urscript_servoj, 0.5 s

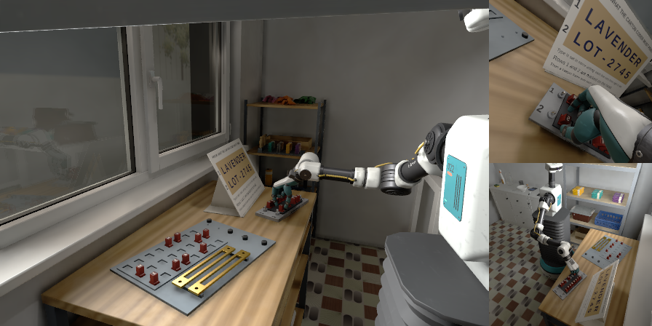R joints 9 58 85 44 -56 22, 476 -601 56, 1 -1 -100, 92 -38 1, 17, tips 15 24 124, 15 68 126, 6 44 70, -10 41 62, -21 40 56. Torso joints 287. Base. Camera 346 625 544, 22 -94 -25, -97 -24 2
servoj([0.1587, 1.0178, 1.4867, 0.7746, -0.9849, 0.3881])
rq_move(209)
set_thumb([0.015, 0.024, 0.124])
set_index([0.015, 0.068, 0.126])
set_middle([0.006, 0.044, 0.070])
set_ring([-0.010, 0.041, 0.062])
set_little([-0.021, 0.040, 0.056])
set_torso([0.287])
set_base([0.000, 0.000, 0.0000])

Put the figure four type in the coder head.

servoj([0.3407, 0.7757, 1.6220, 0.5113, -1.2654, 0.4286])
rq_move(196)
set_thumb([0.015, 0.021, 0.124])
set_index([0.015, 0.073, 0.126])
set_middle([0.006, 0.043, 0.074])
set_ring([-0.010, 0.041, 0.065])
set_little([-0.021, 0.039, 0.059])
set_base([0.000, 0.000, -0.0001])
